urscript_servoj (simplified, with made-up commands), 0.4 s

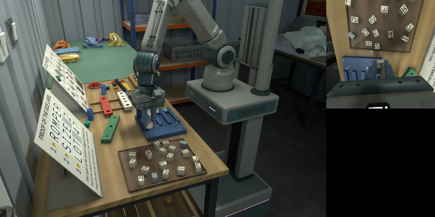R joints 0 35 34 108 -26 45 -47, 501 214 100, 1 1 -100, 100 9 1, 21. Torso joints 479. Base. Camera 760 981 569, -34 -82 -46, -92 39 -1
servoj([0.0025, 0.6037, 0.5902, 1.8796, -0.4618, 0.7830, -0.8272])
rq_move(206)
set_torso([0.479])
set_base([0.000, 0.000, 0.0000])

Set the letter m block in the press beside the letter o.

servoj([0.1998, 0.4537, 0.5827, 2.1649, -0.4108, 0.6273, -0.8829])
rq_move(255)
set_base([0.000, 0.000, -0.0002])
